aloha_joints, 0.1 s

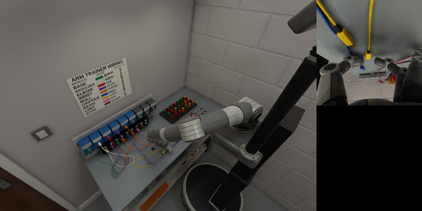R joints -78 78 -40 95 19 53 23, 428 241 15, 0 -50 -86, 98 -15 9, 26, tips 0 -26 158, 30 123 159, 0 23 160, -30 123 158. Torso joints 964. Base. Camera -53 759 1084, 56 -49 -67, -68 -74 -2
[-1.355, 1.361, -0.692, 1.665, 0.332, 0.924, 0.408, 0.17, 0.000, -0.026, 0.158, 0.030, 0.123, 0.159, 0.000, 0.023, 0.160, -0.030, 0.123, 0.158, 0.964, 0.000, 0.000, 0.000]

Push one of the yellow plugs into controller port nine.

[-1.355, 1.361, -0.692, 1.664, 0.332, 0.925, 0.408, 0.17, 0.000, -0.026, 0.158, 0.030, 0.125, 0.157, 0.000, 0.023, 0.160, -0.030, 0.124, 0.157, 0.964, 0.000, 0.000, 0.000]
